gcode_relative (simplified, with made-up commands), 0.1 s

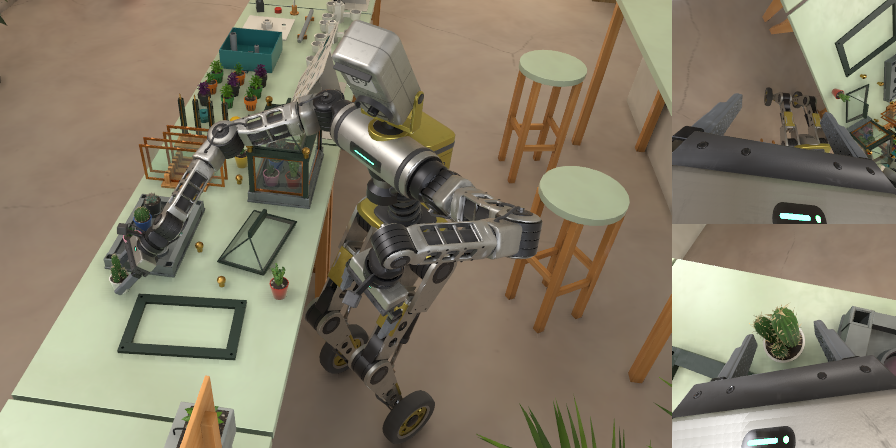R 683 -312 42, 70 -20 -68, -27 -96 0, 80. L 419 375 382, 0 -26 -97, 0 -97 26, 110. Base. Camera 994 979 1315, -48 -58 -66, -79 61 4

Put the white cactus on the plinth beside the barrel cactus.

T1 G91 G1 X0.2 Y0.0 Z-0.6
